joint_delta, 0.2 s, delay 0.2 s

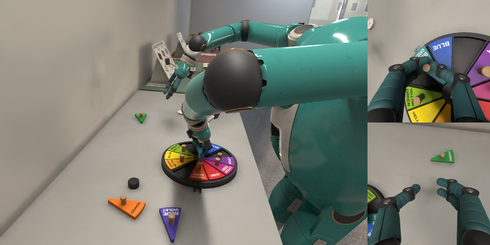R joints 72 78 -69 113 -110 59 -43, 515 -280 148, 46 9 -88, 19 -98 -1, 32, tips 0 -25 145, 12 24 146, -12 24 146. L joints 87 41 -100 104 -72 27 -169, 359 -58 48, -14 -62 -77, -66 64 -40, 3, tips 0 11 145, 12 -7 144, -12 -12 146. Torso joints 487. Base. Camera 377 701 460, 6 -91 -41, -99 -9 5

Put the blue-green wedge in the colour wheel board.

R500500500499500500499501t500500500i500501500m500500500 L536473472487492518545497t500496499i500499500m500507497 B500500500
